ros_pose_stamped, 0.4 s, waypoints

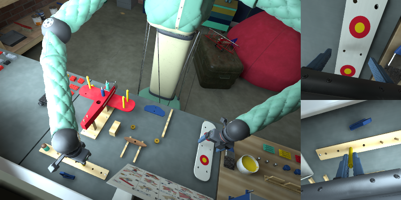R 931 -125 81, 0 0 -100, 0 -100 0, 11. L 618 415 54, 0 -23 -97, 0 97 -23, 96. Base. Camera 1080 187 854, -60 -15 -78, -35 93 9
right_pose: {position: {x: 0.9305, y: -0.1253, z: 0.0813}, orientation: {x: 1.000, y: 0.000, z: -0.001, w: 0.001}}
right_gripper: {position: 0.0108}
left_pose: {position: {x: 0.6180, y: 0.4150, z: 0.0535}, orientation: {x: 0.002, y: -0.993, z: 0.116, w: 0.000}}
left_gripper: {position: 0.0956}
base: {forward: 0.0000, left: 0.0000, turn_left: 0.000}

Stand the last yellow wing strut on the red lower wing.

right_pose: {position: {x: 0.9063, y: -0.1731, z: 0.1405}, orientation: {x: 1.000, y: 0.000, z: -0.001, w: 0.001}}
right_gripper: {position: 0.0000}
left_pose: {position: {x: 0.6179, y: 0.4150, z: 0.0537}, orientation: {x: 0.002, y: -0.993, z: 0.116, w: 0.000}}
base: {forward: 0.0000, left: 0.0001, turn_left: 0.000}
